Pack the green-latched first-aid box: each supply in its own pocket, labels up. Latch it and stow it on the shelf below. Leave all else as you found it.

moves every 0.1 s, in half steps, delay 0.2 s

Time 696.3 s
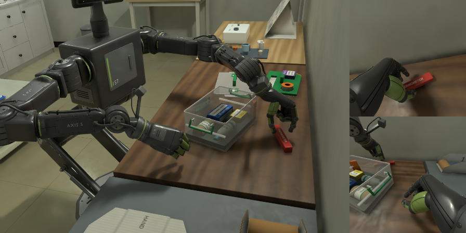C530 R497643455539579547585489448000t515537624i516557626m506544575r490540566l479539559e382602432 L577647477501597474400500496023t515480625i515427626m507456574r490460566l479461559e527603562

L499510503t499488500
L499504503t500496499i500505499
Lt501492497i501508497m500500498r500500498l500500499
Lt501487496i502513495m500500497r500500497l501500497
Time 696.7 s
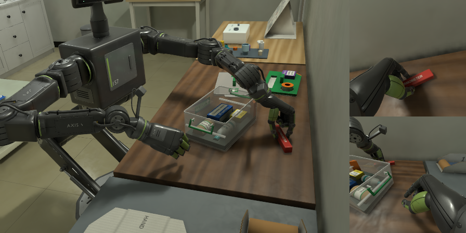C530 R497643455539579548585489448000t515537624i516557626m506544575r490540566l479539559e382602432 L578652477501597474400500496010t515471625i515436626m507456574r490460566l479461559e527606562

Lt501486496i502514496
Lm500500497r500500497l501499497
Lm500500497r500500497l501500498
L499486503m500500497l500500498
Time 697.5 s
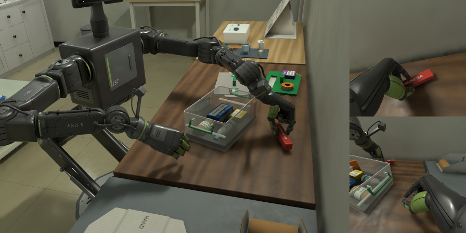C530 R497643455539579548585489448000t515537624i516557626m506544575r490540566l479539559e382602432 L578646479501597474400500497009t515471624i515437625m507456567r490460559l479460554e529604565

L522464609500510500500m500500497l500499498e539486611
L523468618500514500500m500500497r499499498e530494621
L523472618501516502500e518496623
L521476618501516502500e508498619
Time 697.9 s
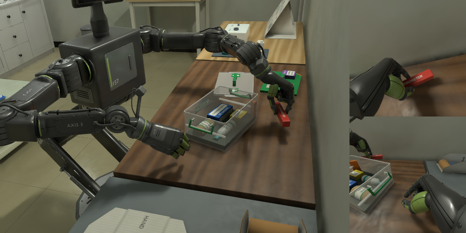C530 R497642455539579548585489448000t515537624i516557626m506544575r490540566l479539559e382602432 L582639499500597474400501502009t515471624i515437625m507456565r491459557l479459552e536601582

L523478619500516500500e500498613
L524484621500514500500e491502608
L523484619500514500500e482504607
L521486620501516502500e475504599
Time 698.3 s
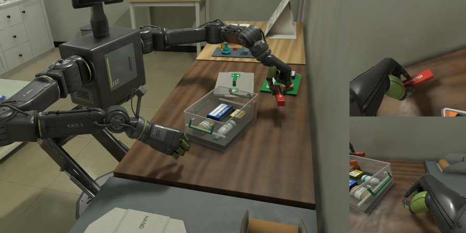C530 R497643455539579548585489448000t515537624i516557626m506544575r490540566l479539559e382603432 L587634528497597475401500515009t515471624i515437625m507456563r490458556l478459551e537601615

L521490620501516502500e472502590
L521496620500516500500e466502585
L523496619500516500500
L523504619500514500500
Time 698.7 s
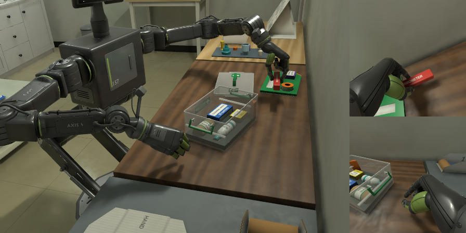C530 R497643455539579548585489448000t515537624i516557626m506544575r490540566l479539559e382602432 L591632551493597475403500526009t515471624i515437625m507456563r490458556l478459551e533602631

L523512618500514500500
L520526610500512500500
L516542594500510500500
L512550566
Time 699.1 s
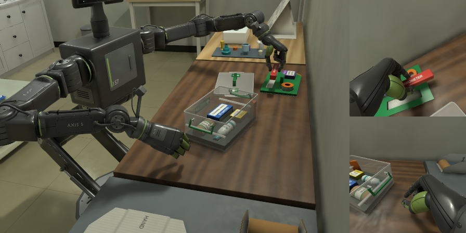C530 R497642456539579547585489448000t515537624i516557626m506544575r490540566l479539559e382602432 L597635580490597476407500537009t515471624i515437625m507456563r490458556l478459551e523604650

L506550532
L499538509
L497516499
hold
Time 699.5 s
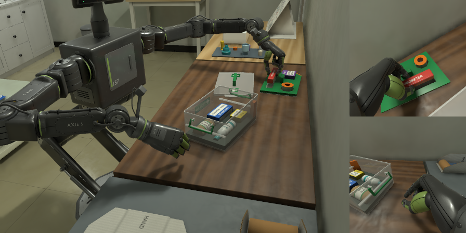C530 R497642456539579547585489448000t515537624i516557626m506544575r490540566l479539559e382603432 L599645590490597476408500539009t515471624i515437625m507456563r490458556l478459551e520605654

hold
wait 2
L499498496
hold
hold
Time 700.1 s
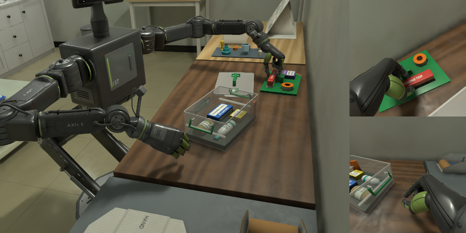C530 R497643456539579547585489448000t515537624i516557626m506544575r490540566l479539559e382602432 L598646589490597476408500539009t515471624i515437625m507456563r490458556l478459551e519606654

hold
L496502501498502501500
L496508501
L496512501
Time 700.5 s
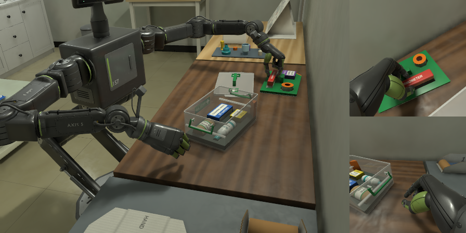C530 R497643456539579547585489448000t515537624i516557626m506544575r490540566l479539559e382602432 L598647589490597476408500539009t515471624i515437625m507456563r490458556l478459551e519606654

L498514501
L498512501
L498508501
L498504501
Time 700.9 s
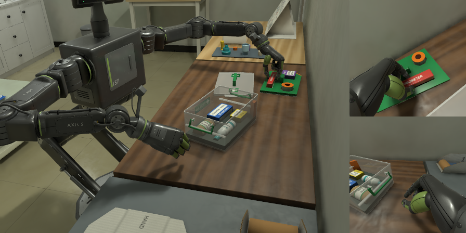C530 R497643456539579547585489448000t515537624i516557626m506544575r490540566l479539559e382602432 L598649589489596475408500540009t515471624i515437625m507456563r490458556l478459551e519607654

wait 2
L499500498t500493498i501507498r500499500
L499498498t500501500i500501500r500500499
Lt500502500i500498500r500501500
L500494500t500504500i500496500r500501500
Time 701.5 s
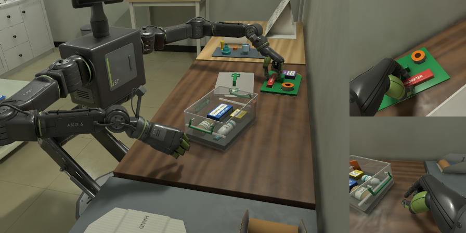C530 R497642456539579547585489448000t515537624i516557626m506544575r490540566l479539559e382602432 L598651589489596475408500540009t515471624i515437625m507456563r490458556l478459551e519607654

L500474500t500504500i500495500
L502450499506500498500r500499500
L516430492520500490500t500501500i500497500m500501503r500500502l500501502e521478477
L531426486533500486500i500499500m500501506r500501503l501502503
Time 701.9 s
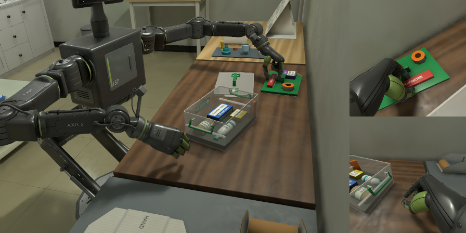C530 R497643456539579547585489448000t515537624i516557626m506544575r490540566l479539559e382603432 L598649589489596475408500540015t515475624i515433625m507456563r490459556l478459551e519607654

L542448486533500486500r500501507l500501505
L542480486524500489500m499500506
L527496492m499500506r500501504l500500502
L508498499504500499500r500500502l500500502
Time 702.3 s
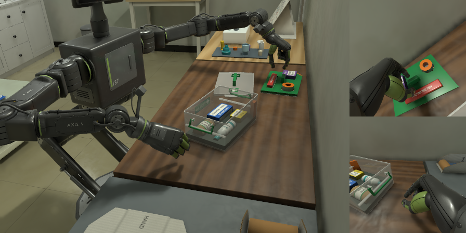C530 R497643455539579547585489448000t515537624i516557626m506544575r490540566l479539559e382602432 L605635588498600495408500540017t515476624i515430625m507457568r490460560l479461554e525602646

Lr500500502
Lm500499501
Lr500500502l501500502
hold
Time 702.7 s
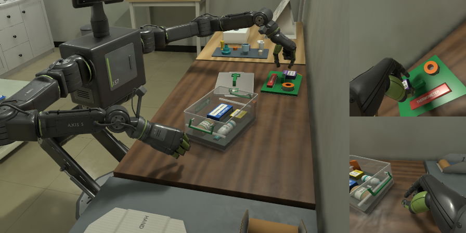C530 R497643456539579547585489448000t515537624i516557626m506544575r490540566l479539559e382602432 L609635587500600500408500540017t515476624i515430626m506457573r490460564l478461558e528602642

hold
L498500501
hold
hold
hold
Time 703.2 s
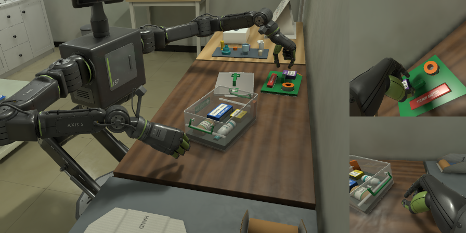C530 R497643455539579547585489448000t515537624i516557626m506544575r490540566l479539559e382602432 L609635587500600500408500540017t515476624i515430626m506457574r490460566l479461559e528602642

Lt500501500i500499500m500500501
Lt500509502i501490502m500499510
Lt500521502i501478501m499486535
Lt500529500i504471499m498463547
Lt500528497i507476497m500446538
Li506485498m501456517
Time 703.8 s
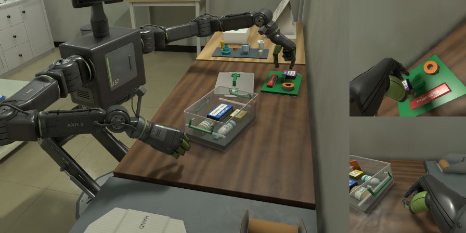C530 R497643456539579547585489448000t515537624i516557626m506544575r490540566l479539559e382602432 L609636587500600500408500540032t515484626i516420627m506456588r490460566l479461559e528602642

Li505493498m502474502
Lm501486499
Li501500500m501492500
hold
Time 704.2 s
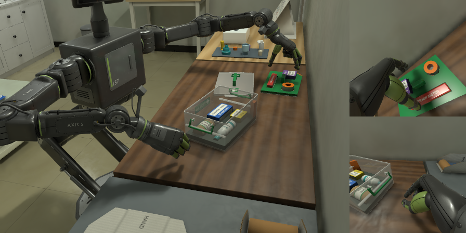C530 R497643456539579547585489448000t515537624i516557626m506544575r490540566l479539559e382602432 L609636587500600500408500540096t515512623i523394624m506402625r490460566l479461559e528602642

Li500497499
hold
hold
hold
hold
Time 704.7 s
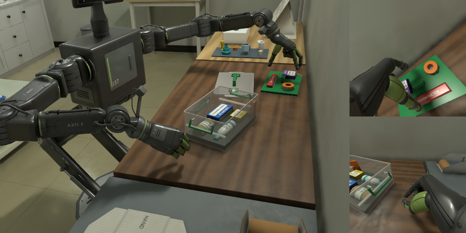C530 R497643456539579547585489448000t515537624i516557626m506544575r490540566l479539559e382602432 L609636587500600500408500540096t515512623i524396625m507394625r490460566l479461559e528602642

L500492500t500494502i500503501m500504500
L502492499499500498500t500483502i500512501m500512500
L501504497m500512500
L497518499i500509499m500512500
L498514501t500493499i500508499m500512500
Lt500491499i500510499m500512500
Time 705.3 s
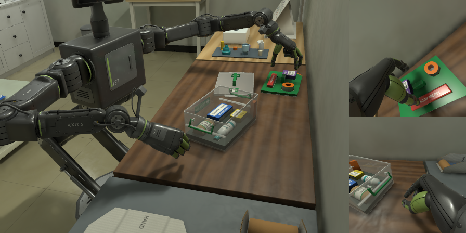C530 R497643455539579547585489448000t515537624i516557626m506544575r490540566l479539559e382602432 L609636587500600500408500540075t515497625i524407626m507405625r490460566l479461559e528602642

L498498501t500489500i500512500m500512500
Lt500489500i500512500m500512500
Lt500490500i500512500m500512500
Lt500491500i500512500m500512500
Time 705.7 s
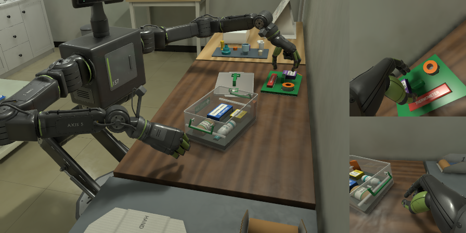C530 R497643456539579547585489448000t515537624i516557626m506544575r490540566l479539559e382602432 L609638587500600500408500540055t515488624i524418625m507418625r490460566l479461559e528603642

Lt500491500i500505500m500505500
Lt500497500i500504500m500505500
Lt500496500i500503500
L498500501t501498499i500502500m500503499r500500499
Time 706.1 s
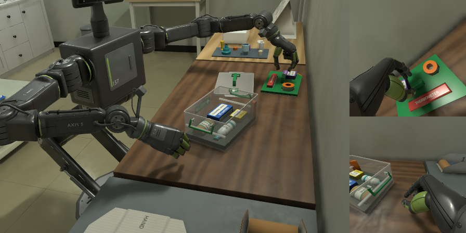C530 R497643456539579547585489448000t515537624i516557626m506544575r490540566l479539559e382602432 L609638587500600500408500540029t515475625i524431625m507432625r490460566l479461559e528603642

L498516501t500497500i500501500m500501500r500500499
L498534501t501495499i500502499m500503499
L498538501500502500500t500498500i500503500m500503500r500500501
L498532501t500496500i500504500m500505500
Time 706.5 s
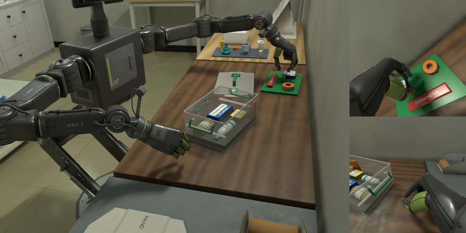C530 R497643455539579547585489448000t515537624i516557626m506544575r490540566l479539559e382602432 L609641587500600500408500540023t515472624i524434625m507435625r490460566l479461559e527604642

L498522501500500500500
L498512501t500497500i500504500m500504500
L498504501t500496500i500504500m500505500
Li500504500m500505500
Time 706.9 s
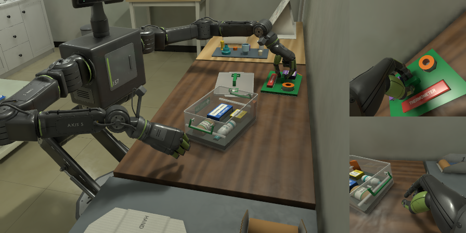C530 R497643456539579547585489448000t515537624i516557626m506544575r490540566l479539559e382602432 L609647587500600500409500541015t515469624i524438625m507439625r490460567l479461559e527606643

Lt500501500i500504500m500499500
Lt500498499i500501500m500502499r500500499
Lt500491498i499503499m499505498r500500498l500500499
Lt501485496i499505498m499508497r500500497l500500497
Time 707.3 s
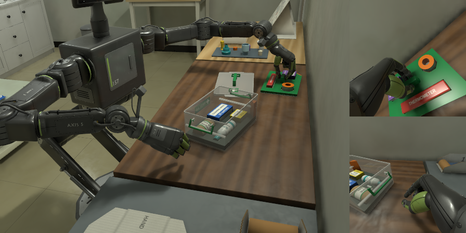C530 R497643455539579547585489448000t515537624i516557626m506544575r490540566l479539559e382602432 L609648587500600500409500541012t515468625i524441626m507441626r490460567l479461559e527606643

Lt502482494i499507497m499509496r500500497
Lr500500497l501500497
Lt502483494i499508497m499510496r500500497l501499498
Lr500500497l501499498
Lr500500497l500500498
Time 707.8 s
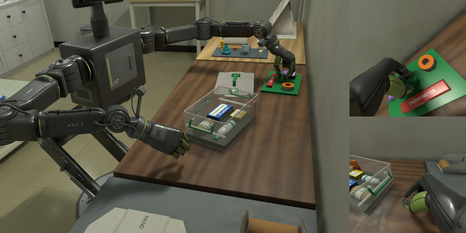C530 R497643456539579547585489448000t515537624i516557626m506544575r490540566l479539559e382602432 L609648587500600500409500541009t515466624i524442625m506442625r490460563l479461556e527606643

L498496501
L497476499t501483494m500509496r500499497l500500498
L494452496
L480432480
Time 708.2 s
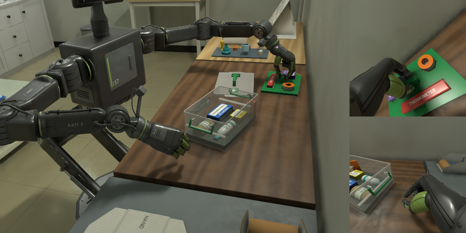C530 R497643456539579547585489448000t515537624i516557626m506544575r490540566l479539559e382602432 L609648587500600500409500541009t515466624i524442625m506443626r490460560l479460554e527606643

L461422459500502500500r499499499l500499499
L446426441500504500500e505474490
L435438428500506500500e505476490
L430450421500508500500r500499499l500499499e511482479
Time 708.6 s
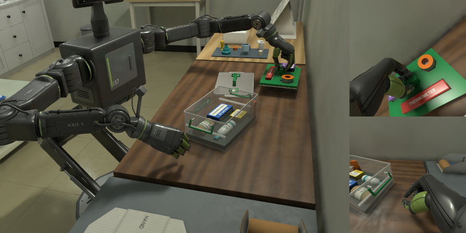C530 R497643456539579547585489448000t515537624i516557626m506544575r490540566l479539559e382602432 L605635582500600500409500541009t515466624i524442625m506443626r490459557l479460552e528603642

L428456420500508500500e514486474
L425462419500508500500e514482469
L424464417500508500500
L425468419501508502500
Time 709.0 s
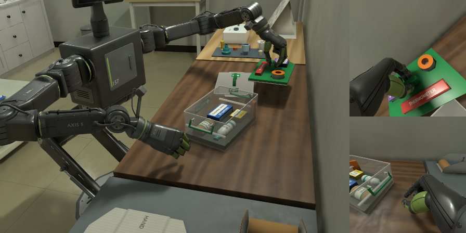C530 R497643455539579547585489448000t515537624i516557626m506544575r490540566l479539559e382602432 L590624565500600500411500546009t515466624i524442625m506443626r490458556l478458551e530598638

L424470417498506501500
L424474417498506501500
L424476417500508500500
L424478417500508500500e513474433
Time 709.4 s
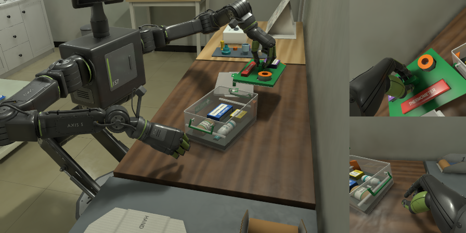C530 R497643455539579547585489448000t515537624i516557626m506544575r490540566l479539559e382602432 L574618547501600500414501550009t515466624i524442625m506443626r490458556l478458551e533595629

L422480416501508502500e510472430
L422484416501508502500e507476427
L424486417498508501500
L424488417498506501500
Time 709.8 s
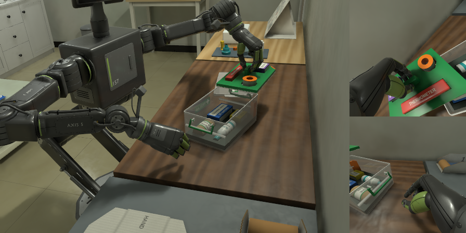C530 R497643455539579547585489448000t515537624i516557626m506544575r490540566l479539559e382602432 L557613528500600500417500555009t515466624i524442625m506443626r490458556l478458551e536590614

L425492419500506500500
L432502427
L443514440500502500500
L465524464e494504462
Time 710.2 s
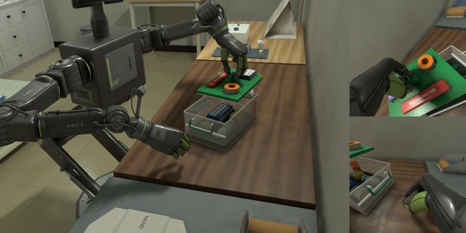C530 R497643455539579547585489448000t515537624i516557626m506544575r490540566l479539559e382602432 L539611507500600500420500560009t515466624i524442625m506443626r490458556l478458551e535585591

L487530488e500510487
L496520501e502510499
L500506504e501502502
hold
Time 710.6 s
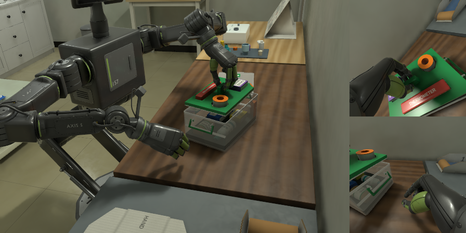C530 R497643455539579548585489448000t515537624i516557626m506544575r490540566l479539559e382602432 L532617500500600500420500560009t515466624i524442625m506443626r490458556l478458551e535586586

hold
hold
hold
L501496504
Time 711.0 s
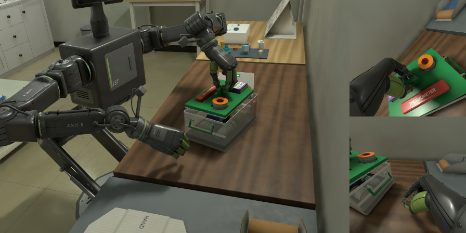C530 R497643455539579548585489448000t515537624i516557626m506544575r490540566l479539559e382602432 L532618500500600500420500560009t515466624i524442625m506443626r490458556l478458551e535587586

hold
hold
L499496503
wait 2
L499500503499502498500
L498506501499504498500
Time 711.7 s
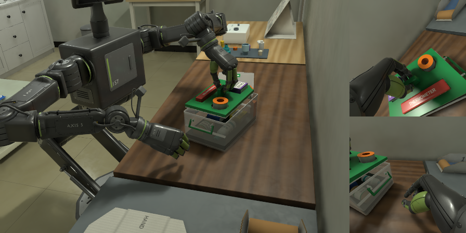C530 R497643455539579548585489448000t515537624i516557626m506544575r490540566l479539559e382602432 L532618500500600500420500560009t515466624i524442625m506443626r490458556l478458551e535587587

L499518503
L499528503
L499530503
L501528502
